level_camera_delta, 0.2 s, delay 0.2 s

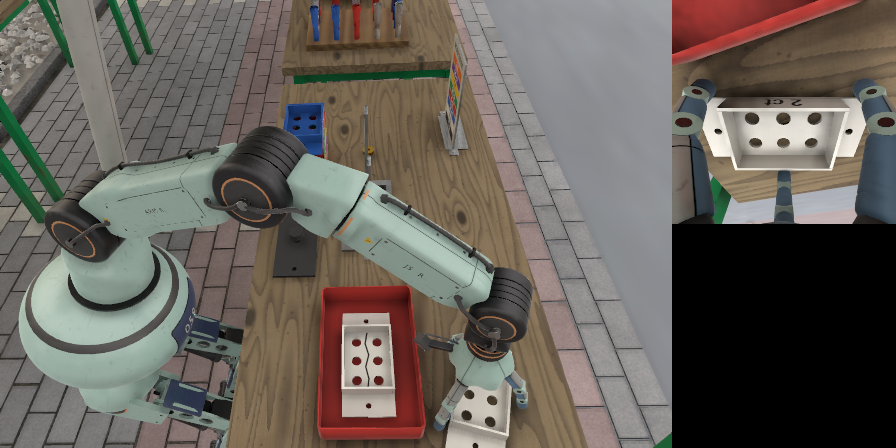R 185 798 353, 0 100 0, 73 0 68, 142, tips 0 -82 147, 71 41 146, -71 41 146. Base. Camera 823, -4 73 68, 100 5 0

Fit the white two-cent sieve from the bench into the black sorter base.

R500504499500500500490t500512500i489494500m511494500 B500500500
